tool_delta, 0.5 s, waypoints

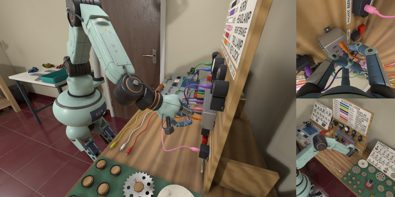R 148 295 393, 83 53 17, -47 51 72, 29, tips 0 28 103, 17 10 147, -17 9 146. Base. Camera 1305, -2 48 88, 100 4 0

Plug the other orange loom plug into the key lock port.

R476610374497495491499t500500500i500500500m500500500 B500500500
